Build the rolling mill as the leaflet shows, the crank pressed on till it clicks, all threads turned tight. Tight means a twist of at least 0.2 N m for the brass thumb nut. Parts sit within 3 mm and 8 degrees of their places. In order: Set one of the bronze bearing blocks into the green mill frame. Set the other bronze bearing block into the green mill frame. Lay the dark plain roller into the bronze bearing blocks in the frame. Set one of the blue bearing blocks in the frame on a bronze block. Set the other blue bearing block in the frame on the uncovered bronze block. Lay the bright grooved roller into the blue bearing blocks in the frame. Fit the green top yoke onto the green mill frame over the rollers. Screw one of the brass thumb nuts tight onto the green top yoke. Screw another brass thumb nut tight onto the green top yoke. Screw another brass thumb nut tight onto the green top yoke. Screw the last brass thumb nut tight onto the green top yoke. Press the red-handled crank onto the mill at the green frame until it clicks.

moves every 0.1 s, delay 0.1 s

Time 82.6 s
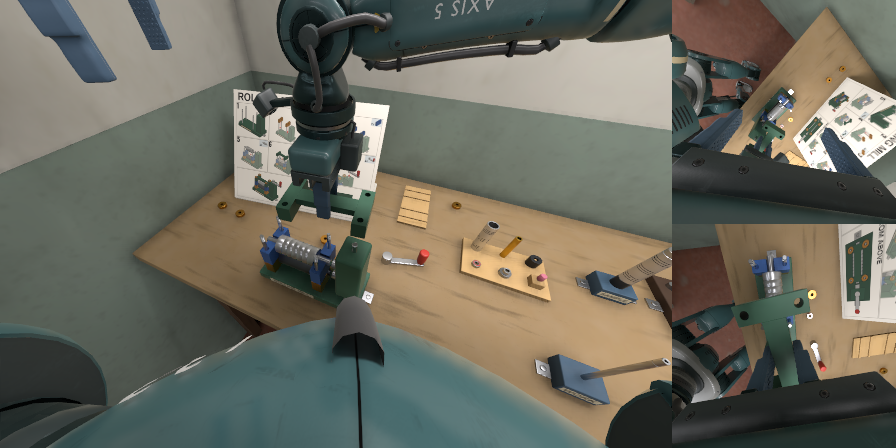C548 R491566310500600501534499594026e561499297 L451514315500600500488500599110e398482267 E504548

R481525493499505501500e480509505
R493514498e492506503
R498504500e498502501
Re500499500
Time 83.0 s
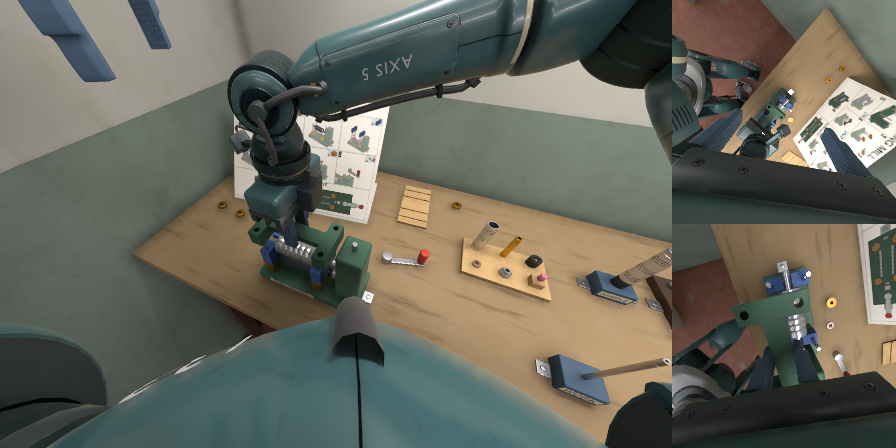C548 R484575307500600500541500591026e556501299 L451513315500600500488500599110e398482267 E504548

R500497500
R500498501
R498502508
R495505515
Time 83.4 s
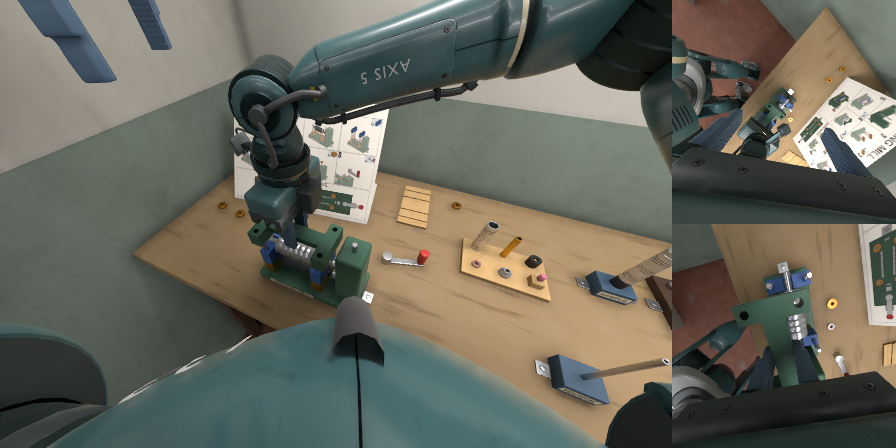C548 R483575308500600500541500591026e555502299 L451514315500600500488500599110e398482267 E504548

R493507518500499499500
R494507516
R496506511
R498505505
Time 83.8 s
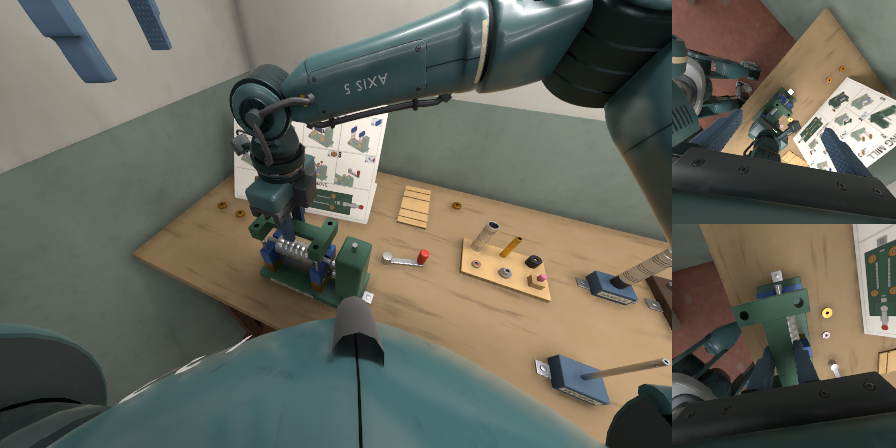C548 R481579315501600500540500592026e552506301 L451514315500600500488500599110e398482267 E504548

R499505502
R500505500
hold
hold
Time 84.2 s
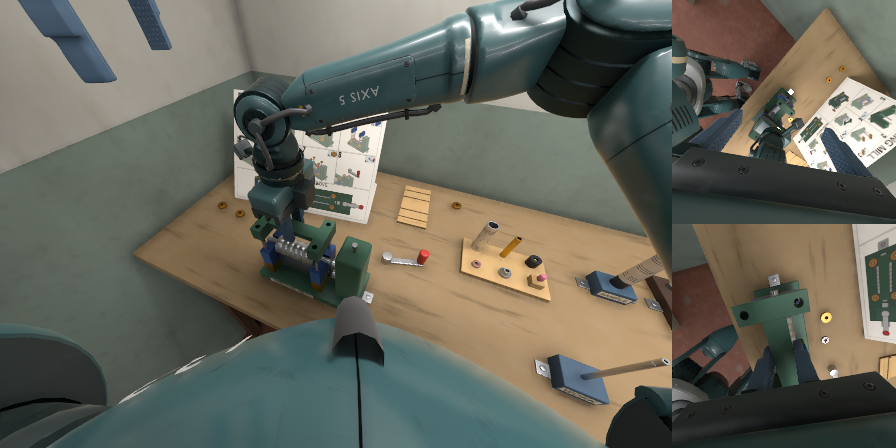C548 R481583316500600500540500592026e551508301 L451514315500600500488500599110e398482267 E504548

R500497500
hold
R500498500
R500500500498500499500
R499503501496500498500
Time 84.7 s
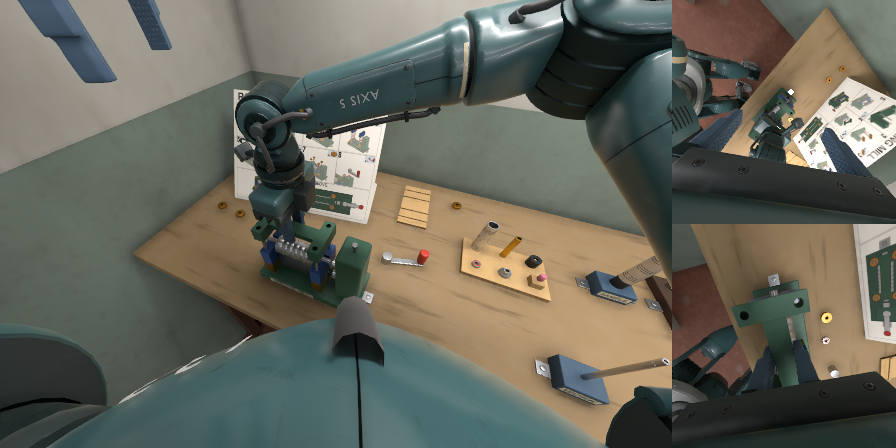C548 R481583316501600499540501592026e551508302 L451514315500600500488500599110e398482267 E504548

R499507501
R500509501
R500506501
hold
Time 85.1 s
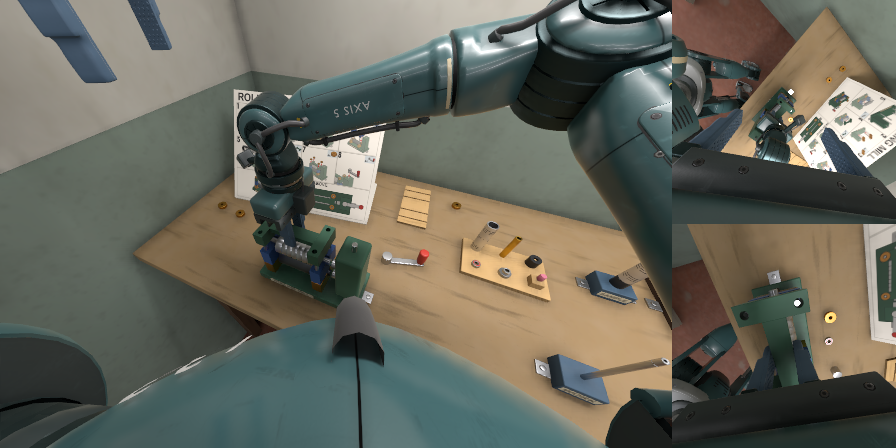C548 R480587316502600496540503592026e550511303 L451514315500600500488500599110e398482267 E504548

hold
hold
R500505500502499501500
R500512500504499502500
R500514499
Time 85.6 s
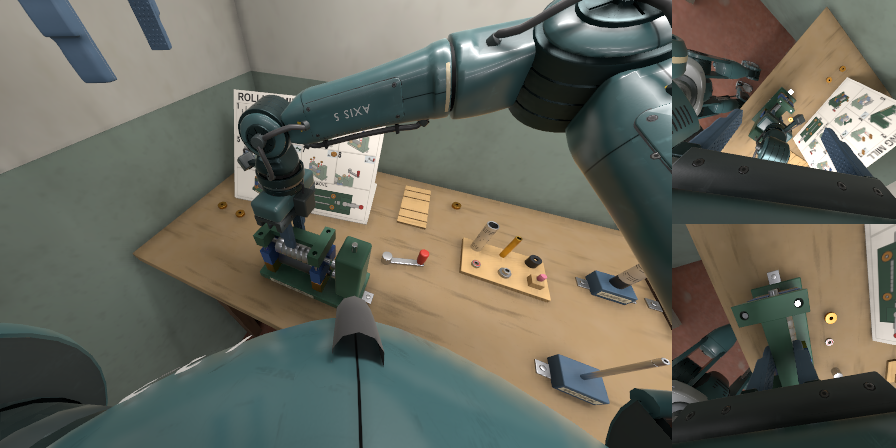C548 R480589316501600498540501592026e550512303 L451514315500600500488500599110e398482267 E504548

R500509500502500500500
R500504500501500500500
hold
hold
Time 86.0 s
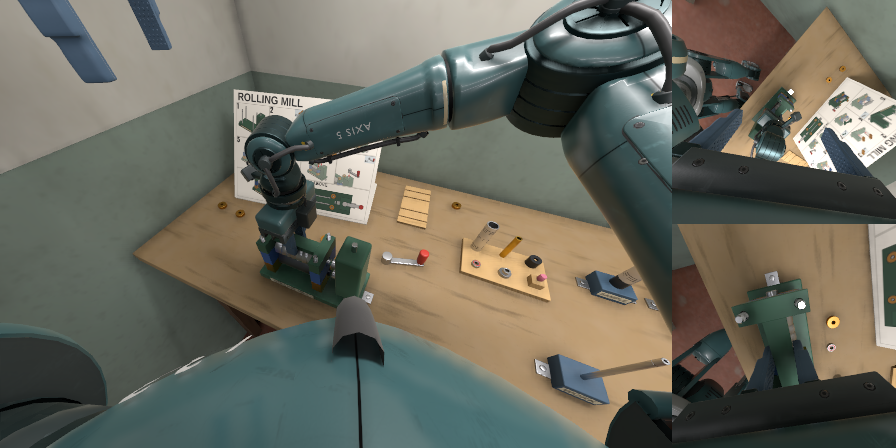C548 R480592316501600500540500592026e550513303 L451514315500600500488500599110e398482267 E504548

hold
R500498500
hold
hold
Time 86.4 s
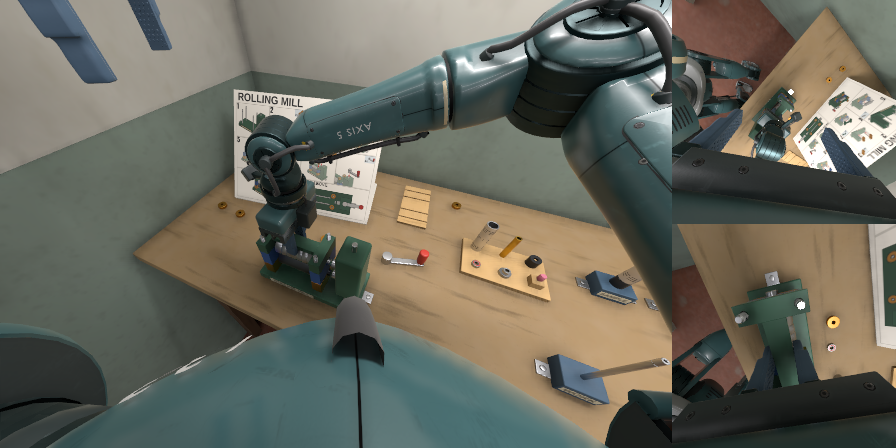C548 R480592316501600500540500592026e550513303 L451514315500600500488500599110e398482267 E504548

hold
R500497500
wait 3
R500500500500500500516 L489500500
L476500500
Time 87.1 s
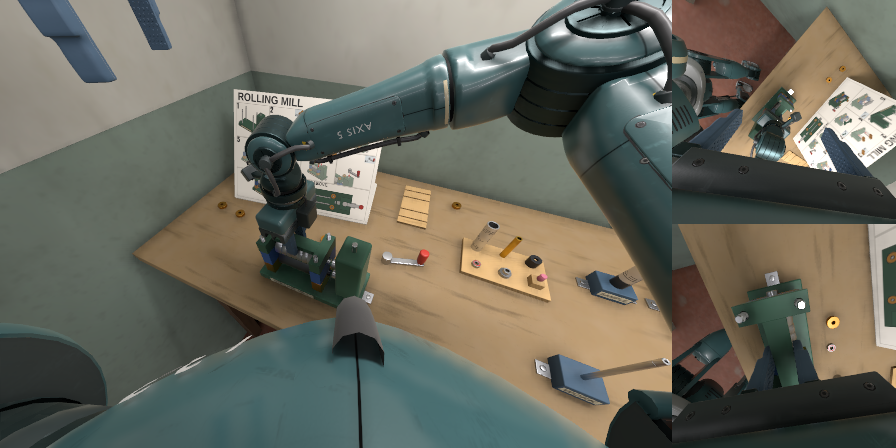C548 R480592316500600500540500592029e550513303 L449514315500600500488500599110e396482267 E504548

L463499501
R500499499 L458499502
R501489499 L464500502e484512490
R501478500 L474500501
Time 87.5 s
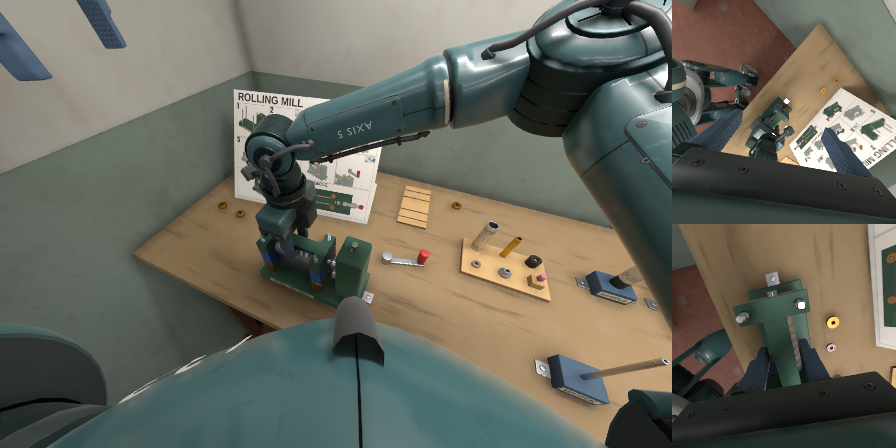C548 R481591316500600500540500592042e550512303 L434514315501600500488500599110e389489263 E504548

R504471505500498500500 L487499500
R507474513500495500500
R515490526500489500503 L500500500
R521510536500484500500
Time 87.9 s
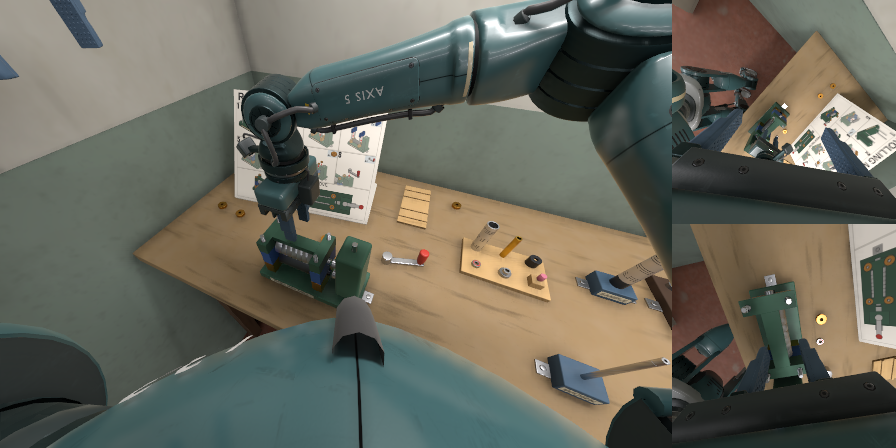C548 R484581321500600500532499595042e554509302 L430513315500600500488500599110e387490263 E504548

R523530539500482500500
R520543535500481500500
R515550526500483500500
R509551518501487500500
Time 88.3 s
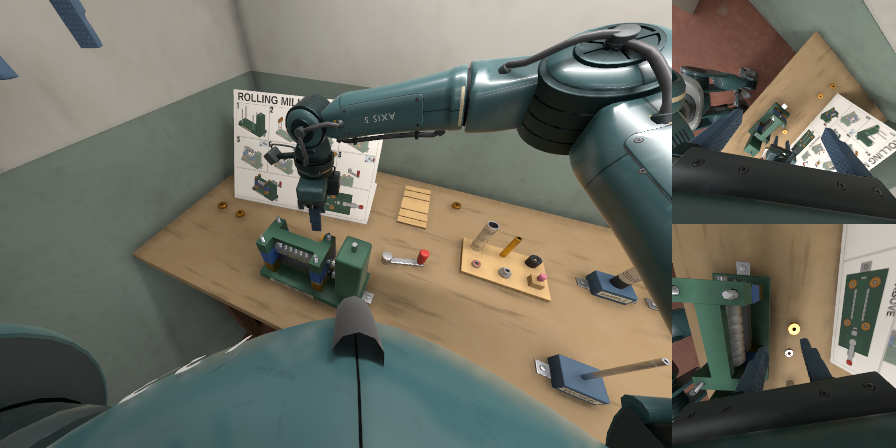C548 R492597336500600500506500600045e558522306 L430513315500600500488500599110e387490262 E504548

R505542509501492500500
R502530504501496500500
R500515501
R500505500
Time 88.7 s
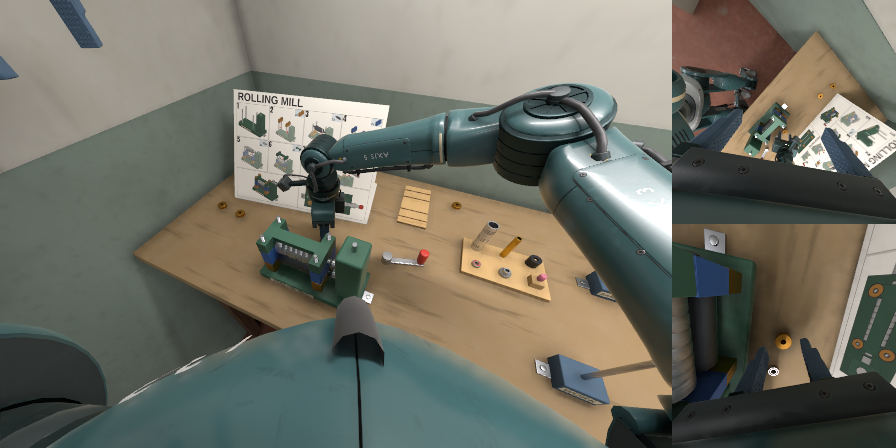C548 R493611338500600500498500600045e557530307 L430513315500600500488500599110e387490262 E504548

R500500500500500500500
hold
hold
R499508500
R499515499
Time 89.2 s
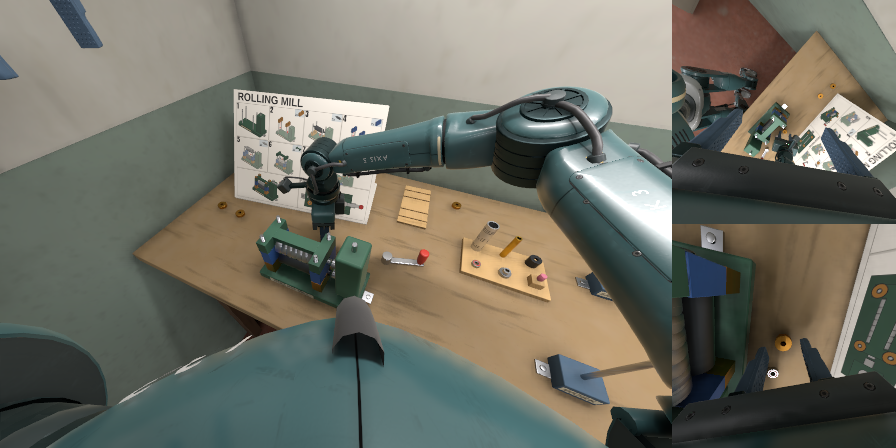C548 R493611338500600500498500600045e556531307 L430513315500600500488500599110e387490262 E504548

R500516499
R500511500
R500506500
hold
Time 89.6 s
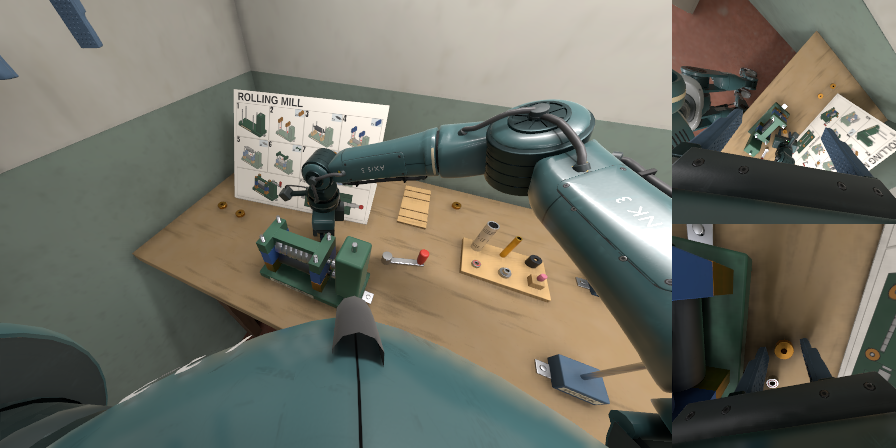C548 R493617338500600500498500600045e555534308 L430513315500600500488500599110e387490262 E504548

hold
R500500500500500500468
hold
hold
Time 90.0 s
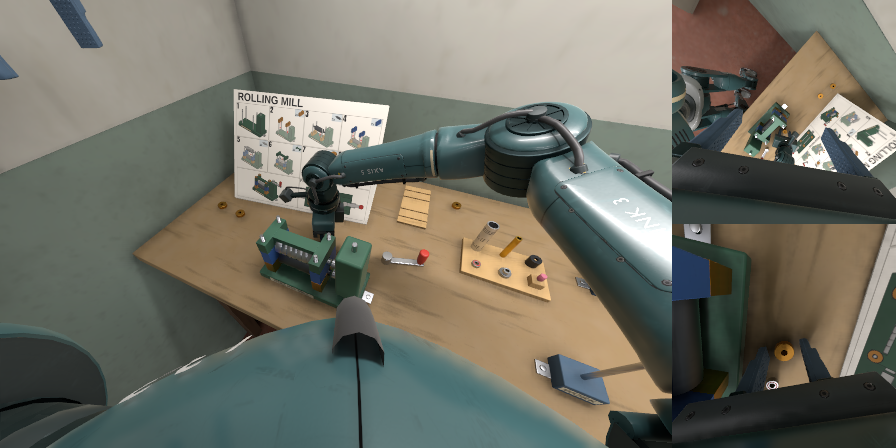C548 R493617338500600500498500600034e556534308 L430513315500600500488500599110e387490262 E504548

hold
hold
hold
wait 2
R499485500e501488499
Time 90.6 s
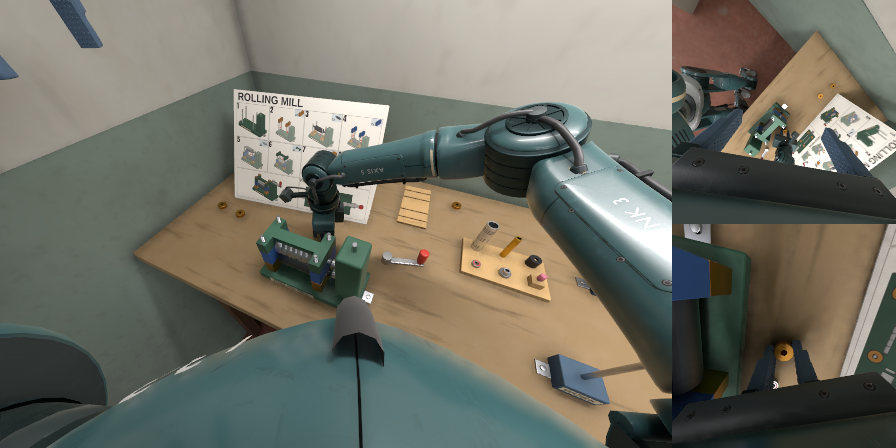C548 R493617338500600500498500600024e555534308 L430513315500600500488500599110e387490262 E504548

R499468500500496500500
R496450498500483500500
R493442494500469500500
R489442492500460500500
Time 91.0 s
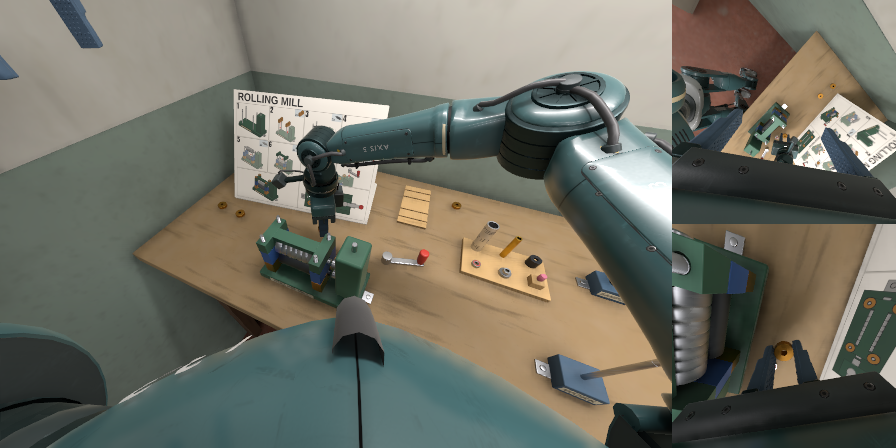C548 R491599337499600501475499597024e557524306 L430513315500600500488500599110e387490262 E504548

R485450490500455499500
R481459487500453499500
R479466486500453500500
R477472484500453500500
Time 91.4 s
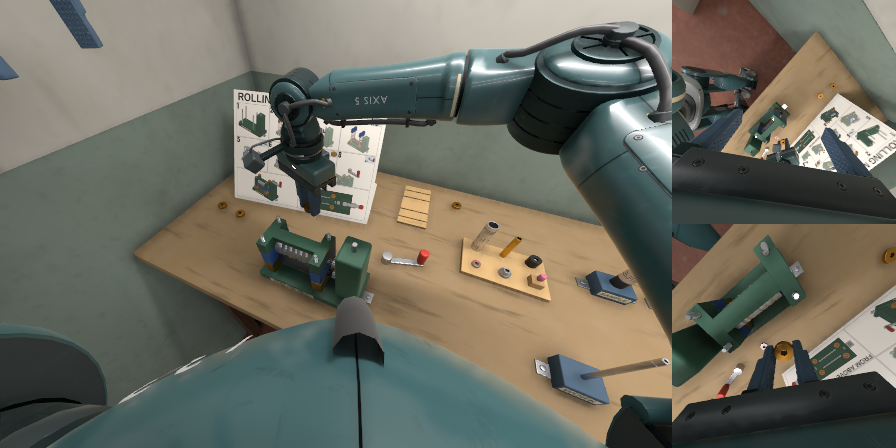C548 R484580332499600501420499560024e554517305 L430513315500600500488500599110e387490262 E504548

R475477483500453499500
R472484482500453499500
R471490481500453500500e476497496
R470498480500454500500
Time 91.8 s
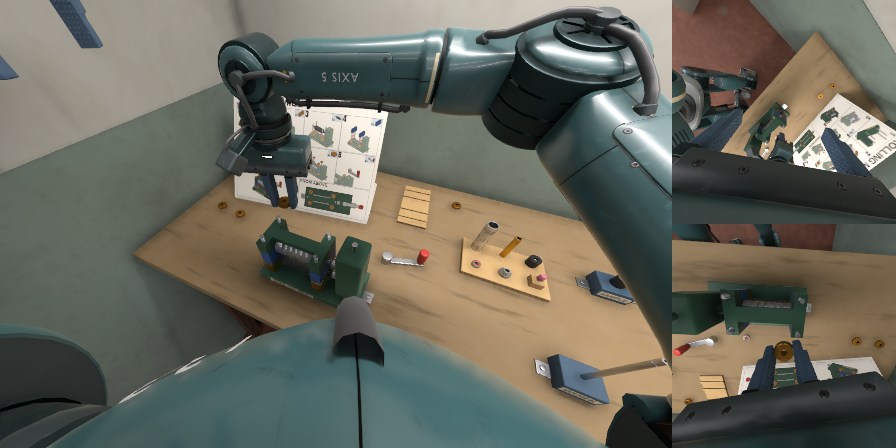C548 R473573324500600500400500496024e545516304 L430513315500600500488500599110e387490262 E504548

R471506481500457500500
R478514485500467500500
R487518492500479500500
R495513496500490501500
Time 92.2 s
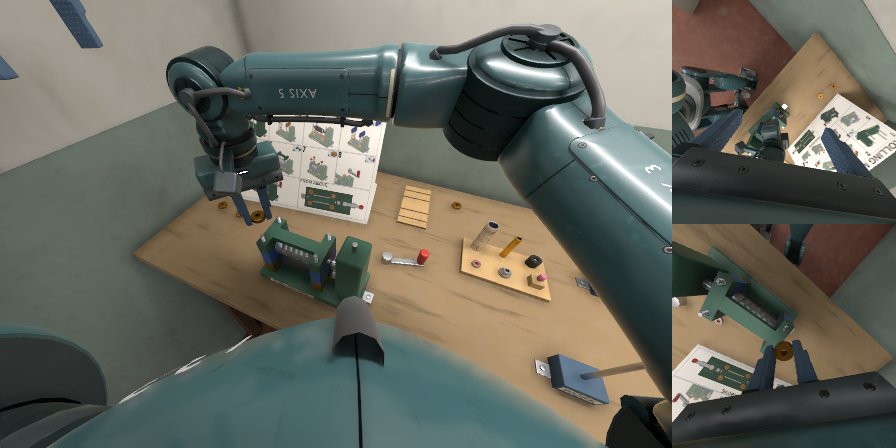C548 R463577318500600500414500449024e537520303 L430513315500600500488500599110e387490262 E504548

R499505499
hold
hold
R503504496
R505508492
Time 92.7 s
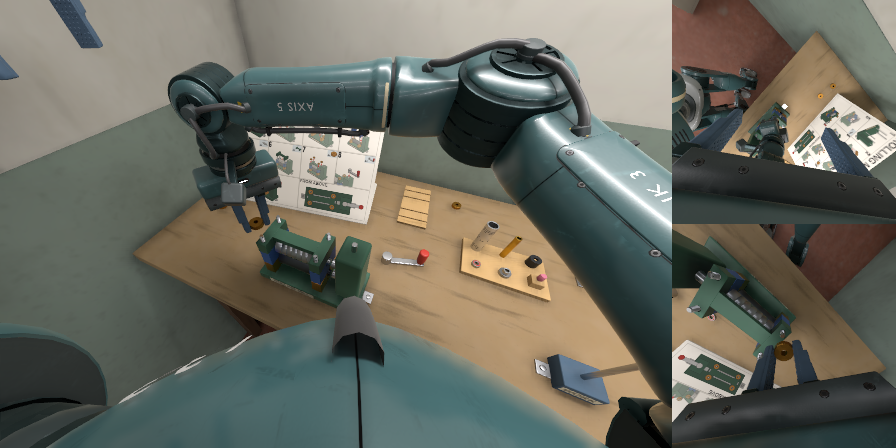C548 R463579318499600500415499447024e537521303 L430513315500600500488500599110e387490262 E504548

R504509493
R502507496
R500507499
R500507500
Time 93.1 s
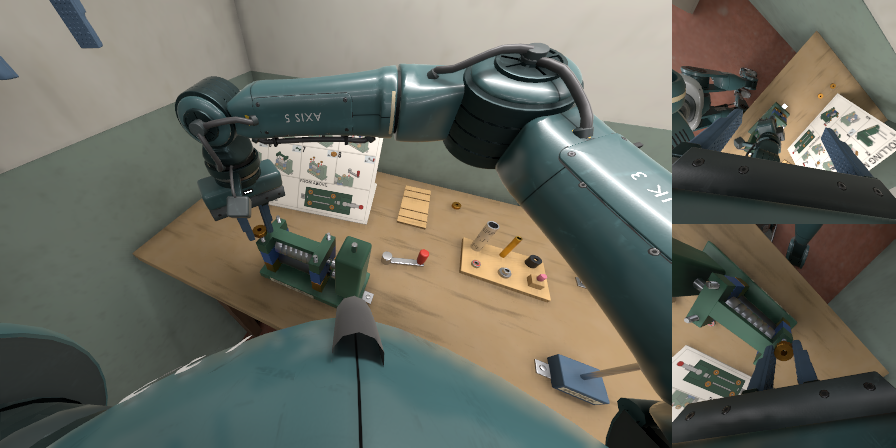C548 R464582315499600500415499447024e539522304 L430513315500600500488500599110e387490262 E504548

hold
R500501500
R500500500
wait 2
R500502500
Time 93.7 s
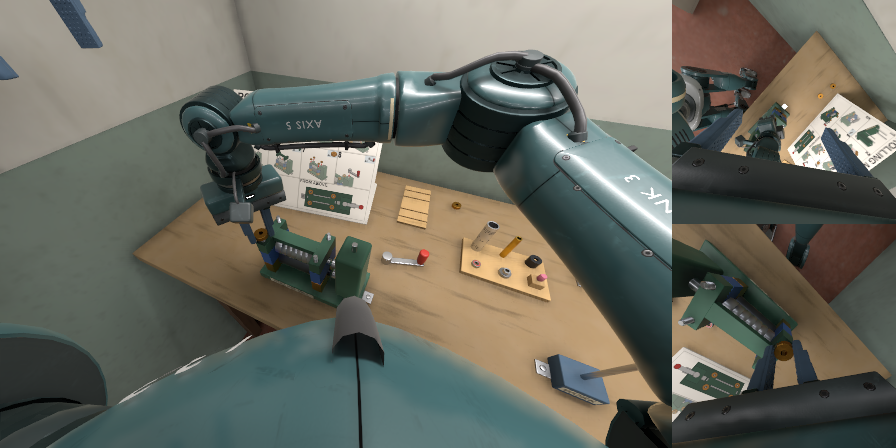C548 R464584315499600500415499447024e539522304 L430513315500600500488500599110e387490262 E504548

R500504500
R500506500
R500505500500504499500
R500503500500525499500
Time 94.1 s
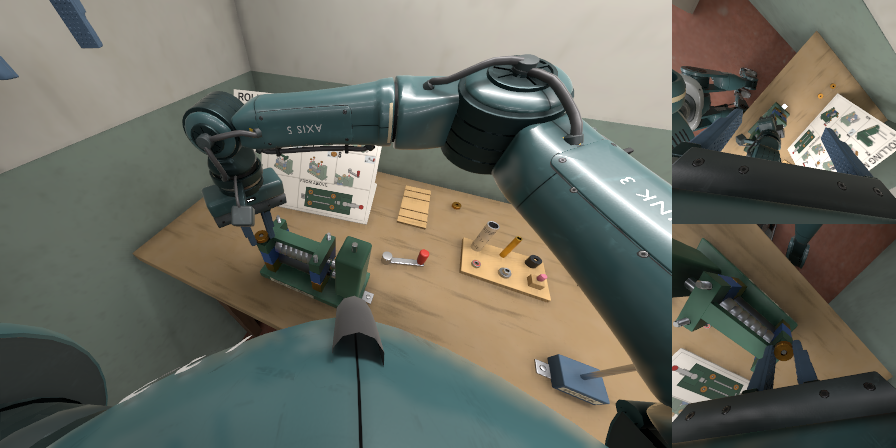C548 R464586315499600500414500449024e538523304 L430513315500600500488500599110e387490262 E504548

R500502500500547500500
R500502500500558500500
R500502500500561500500
R500502500500561500500
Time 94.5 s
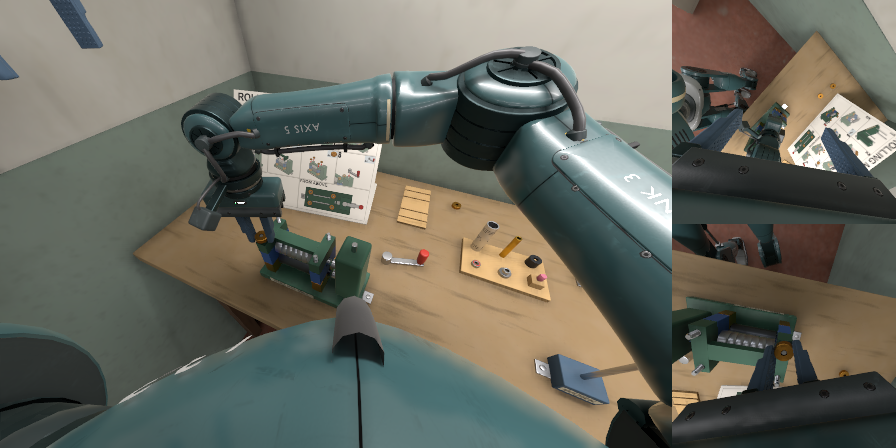C548 R464586315500600501402500522024e538521303 L430513315500600500488500599110e387490262 E504548

R500502500500557500510e497491497
R499501500500537501500
R500500500500515501500
R503498498
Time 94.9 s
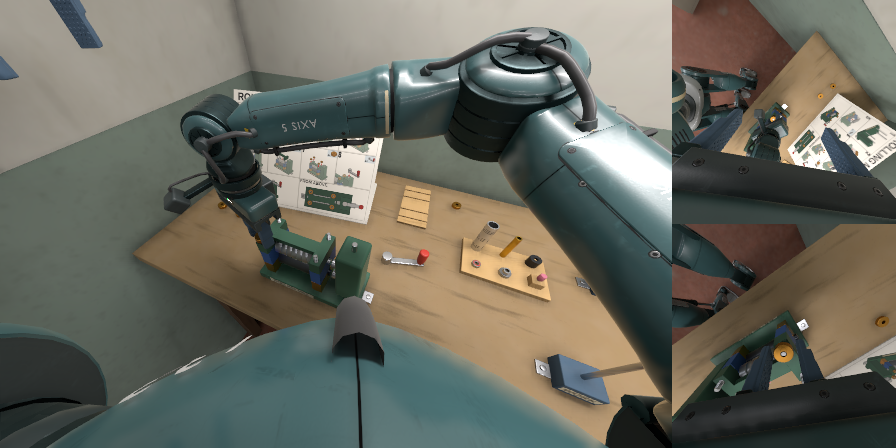C548 R464586315500600501428499569034e537519303 L430513315500600500488500599110e387490262 E504548

R505498497
R509499502
R513500507
R517501503
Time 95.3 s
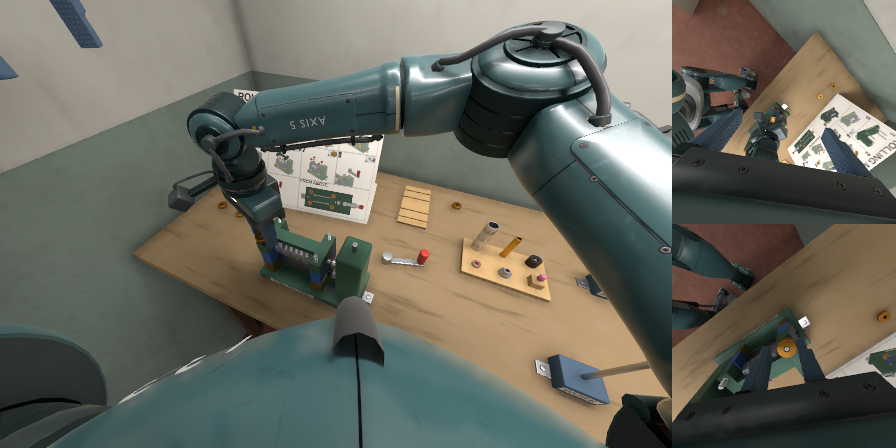C548 R468585316499600501428499569035e541518303 L430513315500600500488500599110e387490262 E504548

R518501496
R515501487
R509500482
R499500483
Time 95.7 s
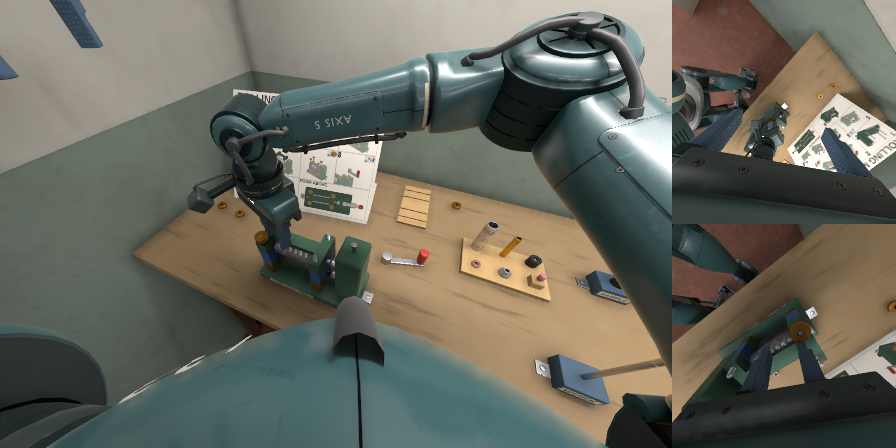C548 R474586313500600501428499570035e547516304 L430513315500600500488500599110e387490262 E504548

R490500482
R483500483
R481500488
R482500496
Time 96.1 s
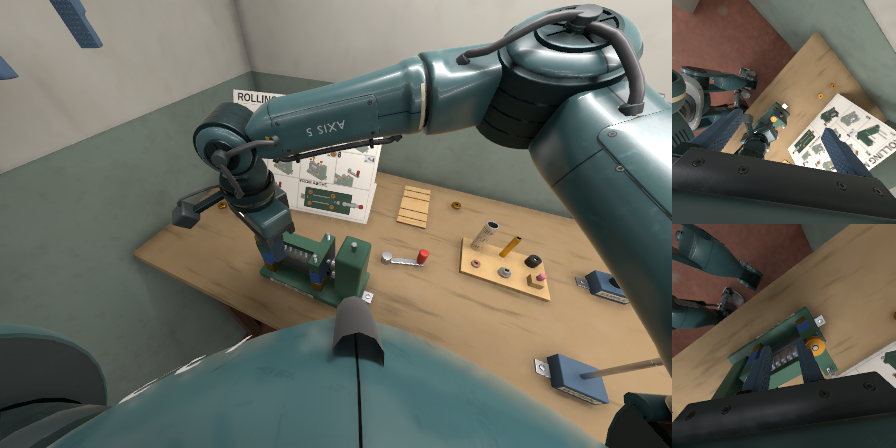C548 R469586307500600501428500570034e542516303 L430513315500600500488500599110e387490263 E504548

R482500505
R485499513
R490499517
R500499519
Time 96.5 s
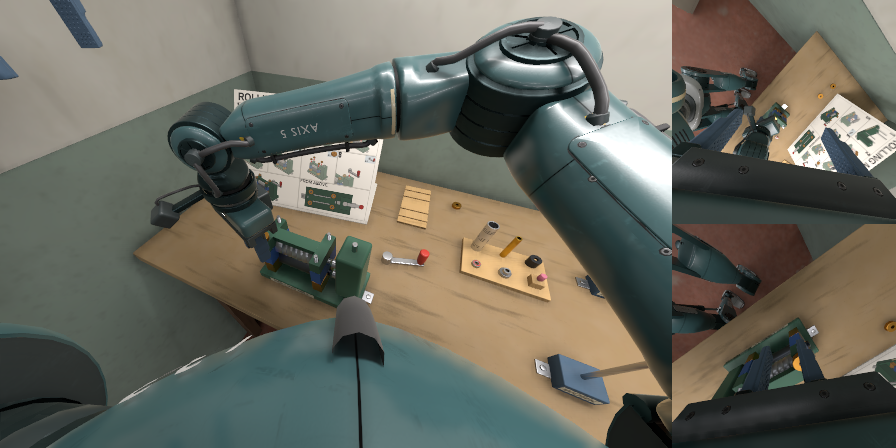C548 R463586309500600500428500569034e537518302 L430513315500600500488500599110e387490263 E504548

R510500519
R516500517
R517500512
R517500504
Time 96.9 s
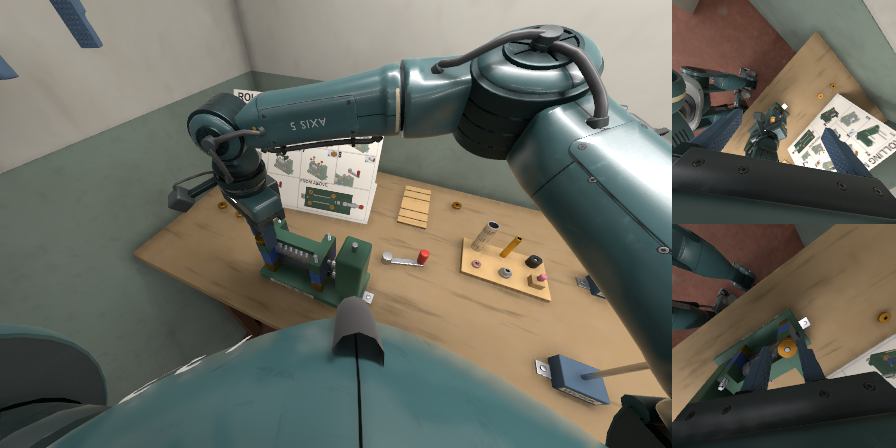C548 R467586316499600501428499569035e541518303 L430513315500600500488500599110e387490262 E504548

R518500496
R515500487e512492500
R509500482
R499500482
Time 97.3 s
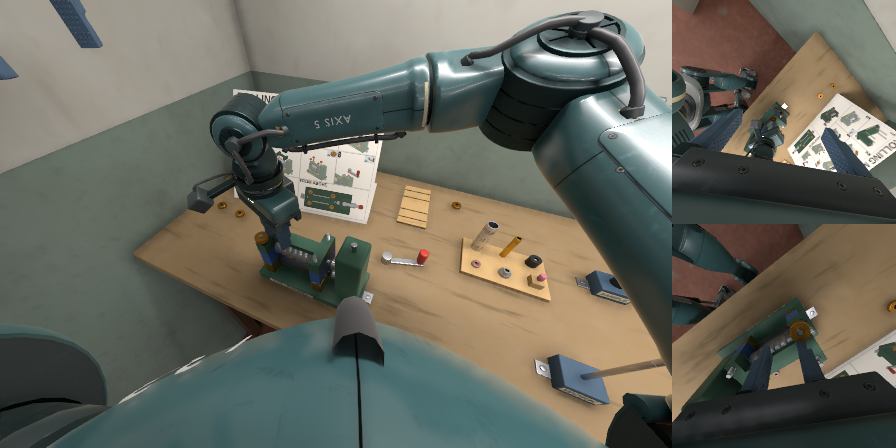C548 R473586313500600502428499570035e546516304 L430513315500600500488500599110e387490262 E504548

R490500482
R483500483
R482500488
R481500495
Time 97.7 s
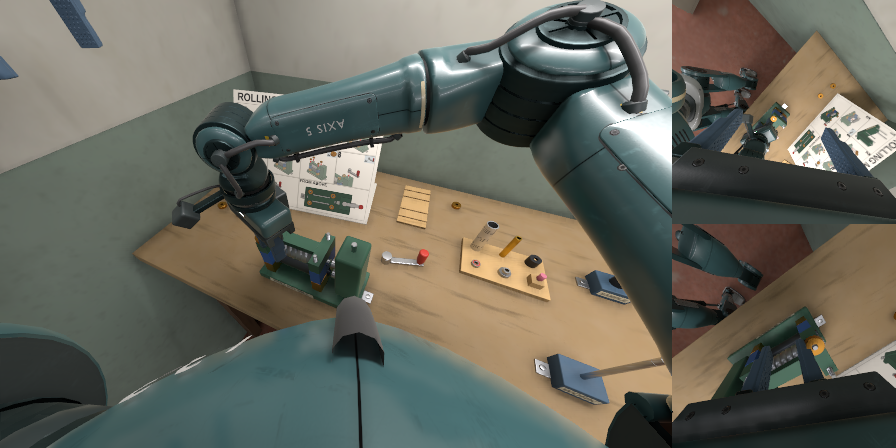C548 R469586307500600501428500570034e542515303 L430513315500600500488500599110e387490263 E504548

R481500503
R482500511
R486500515
R497499519500500500500
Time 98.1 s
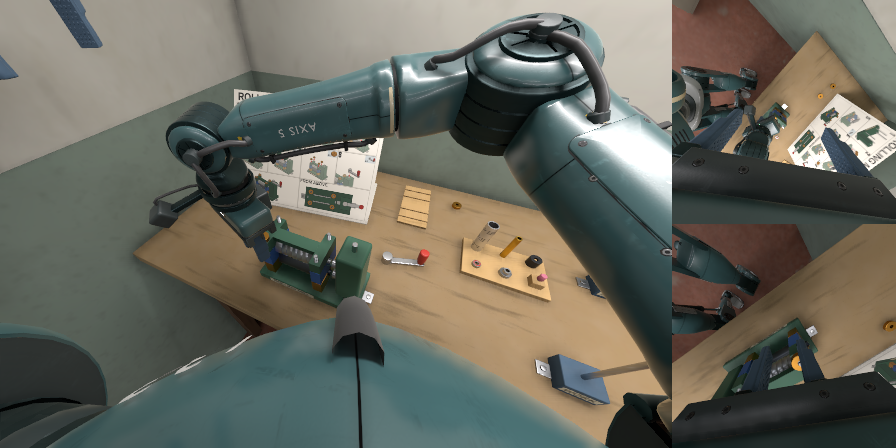C548 R462586310500600501428500569034e536517302 L430513315500600500488500599110e387490262 E504548

R507500520500500500478
R507501514
hold
hold
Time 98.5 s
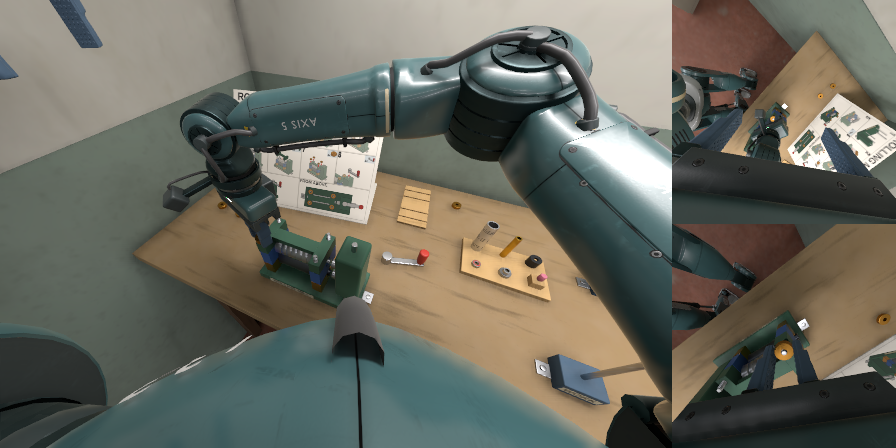C548 R464586315500600500428500569024e537519303 L430513315500600500488500599110e387490262 E504548

hold
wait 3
R500501501500523500500
R500501501500547500500
R500501501500557500500
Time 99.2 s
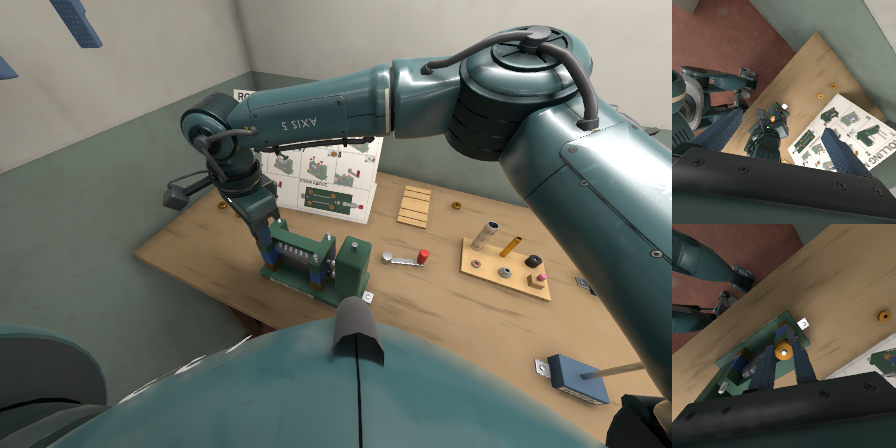C548 R464586315500600500445500583023e537517302 L430513315500600500488500599110e387490262 E504548

R500501501500558500500e496488495
R500500501500558500500
R500500501500558500500
R500500501500558500500
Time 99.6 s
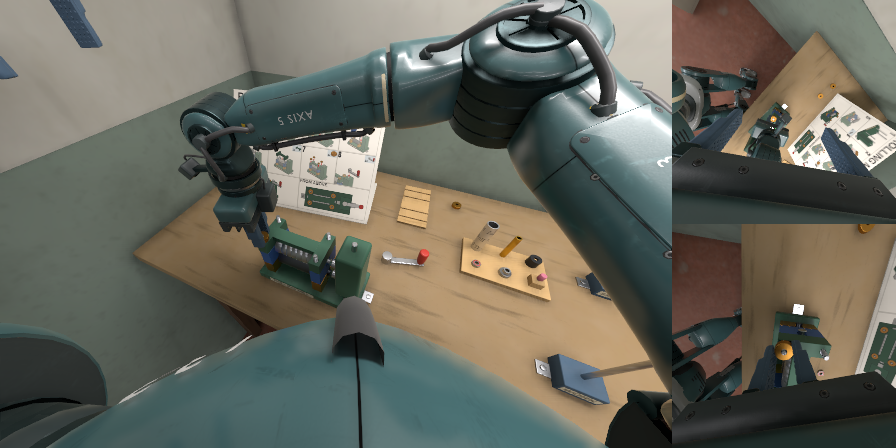C548 R464586315500600500526500597023e535513300 L430513315500600500488500599110e387490263 E504548

R500500501500558500500
R500500501500558500500
R500500501500558501500
R500500501500558501500e494485492
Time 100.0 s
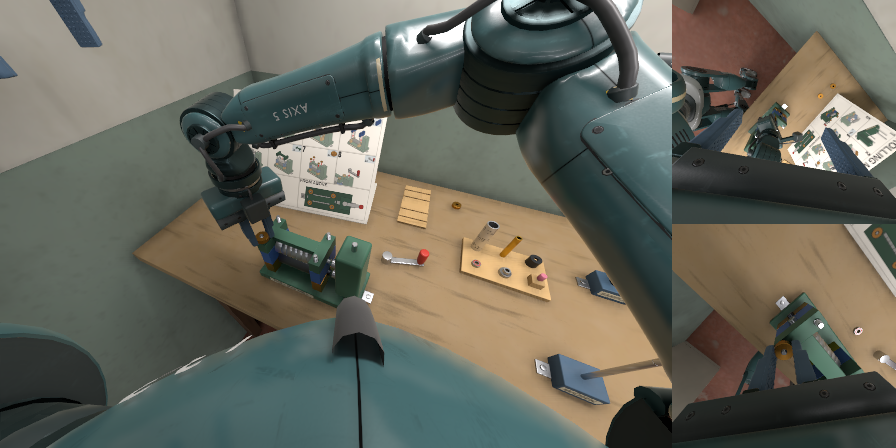C548 R464586315500600500589500545023e534508298 L430513315500600500488500599110e387490263 E504548

R500500501500558500500e496491495
R500500501500558500500
R500500500500493500500e500500500
L500500500
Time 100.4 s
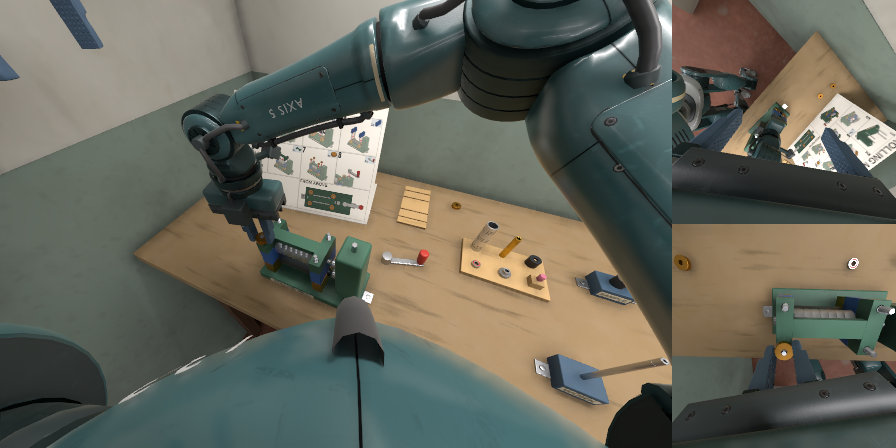C548 R465586315500600500596500472023e532506296 L430514315500600500488500599110e387490262 E504548

hold
hold
hold
R500500500500509500500
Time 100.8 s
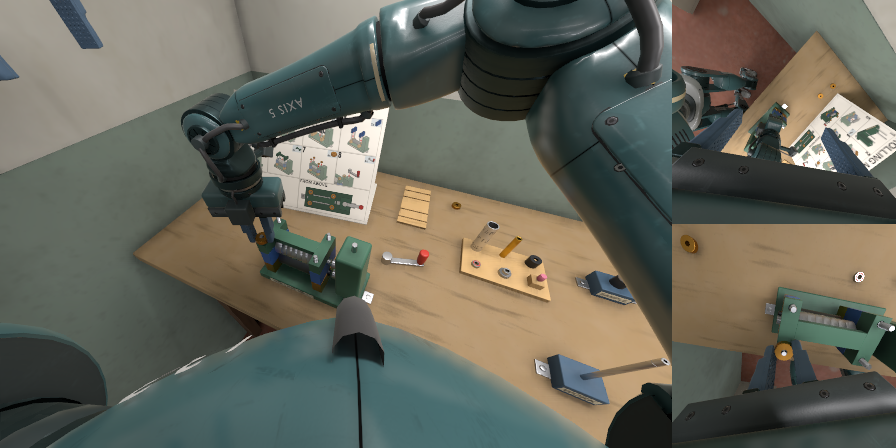C548 R465586315500600500600500500023e533506297 L430513315500600500488500599110e387490262 E504548

R500500500500517500500
R500500500500515500500
hold
hold
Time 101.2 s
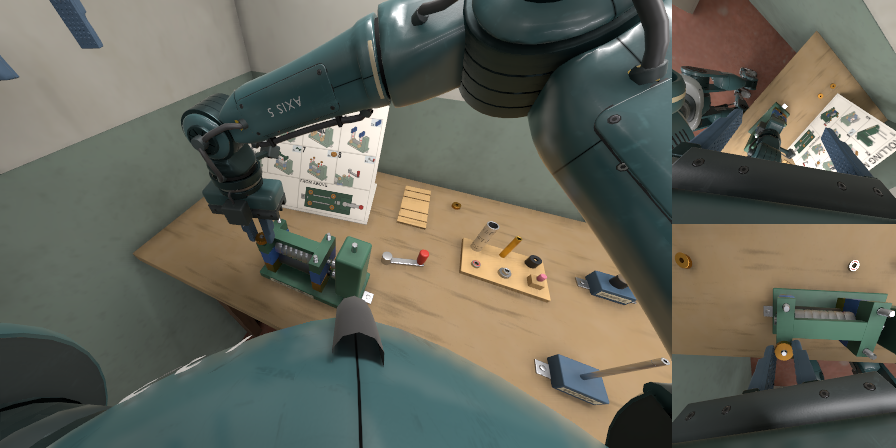C548 R465586315500600500599500484023e532505296 L430513315500600500488500599110e387490262 E504548

R500500500500501500514
hold
hold
hold
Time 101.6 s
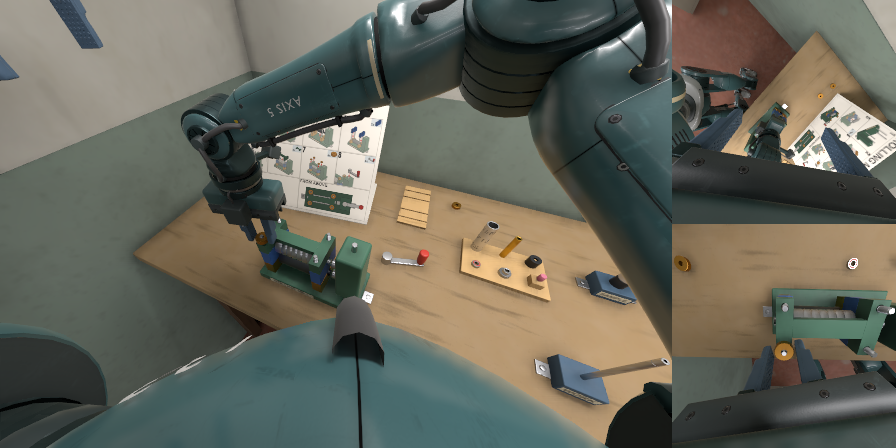C548 R465586315500600500599500483037e532505296 L430513315500600500488500599110e387490262 E504548

hold
hold
R500498500
R500489500
R503479501500499500507
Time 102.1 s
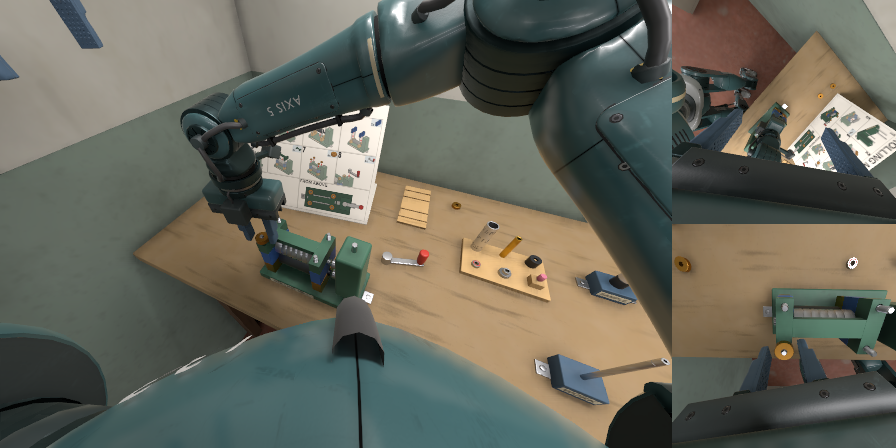C548 R465584315500600500599500483037e532504296 L430513315500600500488500599110e387490262 E504548

R516480507500493500500
R531487514500484500500
R547496522500475500500
R557502526500468500500
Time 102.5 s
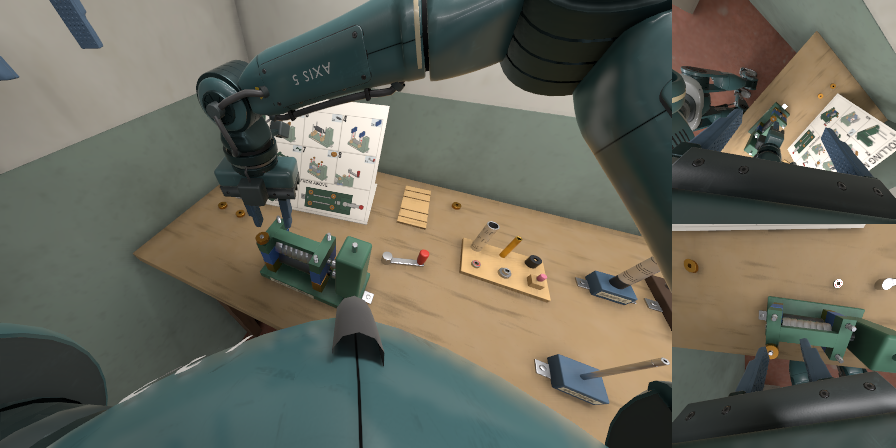C548 R476578321500600500600500504044e544502298 L430513315500600500488500599110e387490262 E504548

R562506528500463500500
R562509528500461499500
R562511527500460499500
R561512527500459499500e547515499
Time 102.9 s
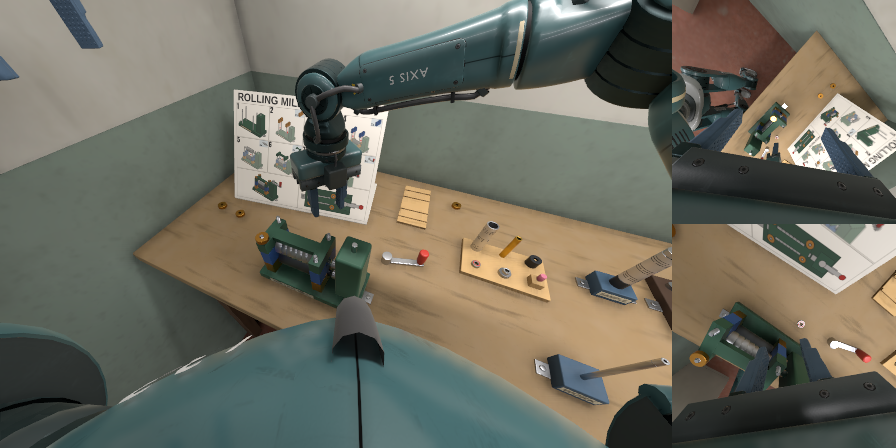C548 R502582332500600500583500556044e568507301 L430513315500600500488500599110e387490262 E504548

R561512527500457499500e543514496
R561513528500457499500
R561514528500457499500
R561516527500456500500
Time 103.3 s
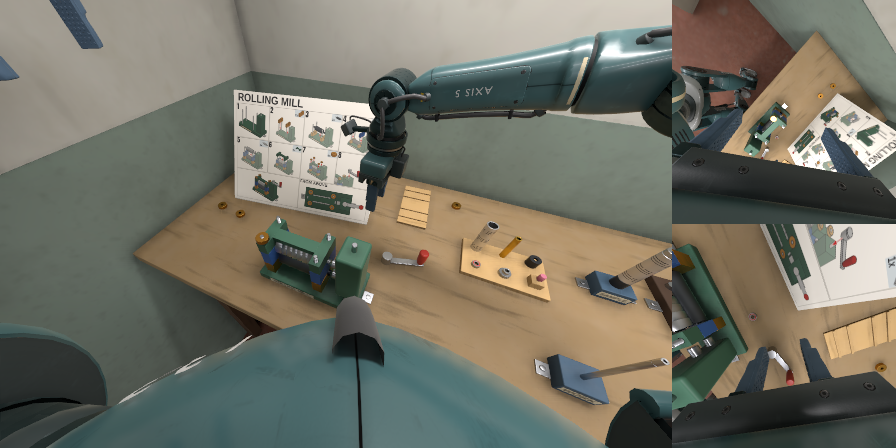C548 R528587344500600500534500594044e585515299 L430513315500600500488500599110e387490262 E504548

R560516526500456500500
R560516526501457499500
R559517527501458499500
R559518527500458500500
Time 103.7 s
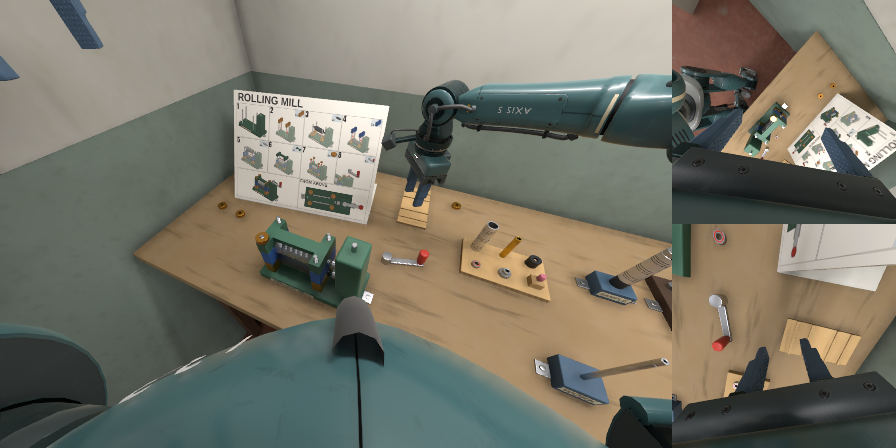C548 R553594356500600500473500596044e596524296 L430513315500600500488500599110e387490262 E504548

R559520526500460500500
R559522526500461499500
R557524525500464499500
R551525523501467499500
